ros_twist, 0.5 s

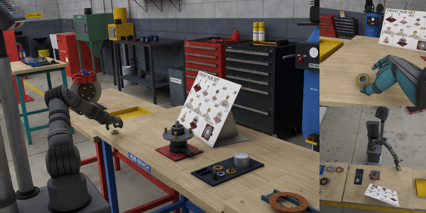R 428 511 40, 16 60 -79, 97 -26 0, 35, tips 13 7 105, 13 72 105, 5 37 62. Base. Camera -144 -1150 639, 43 86 -28, 88 -47 -7

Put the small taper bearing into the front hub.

twist: {linear: {x: 0.003, y: 0.005, z: -0.008}, angular: {x: -0.01, y: 0.00, z: -0.01}}
gripper: {position: 0.035}
thumb: {thumb_x: 0.000, thumb_y: 0.000, thumb_z: 0.000}
index: {index_x: 0.000, index_y: 0.000, index_z: 0.000}
middle: {middle_x: 0.000, middle_y: 0.000, middle_z: 0.000}
cmd_vel: {linear: {x: 0.000, y: 0.000}, angular: {z: 0.000}}
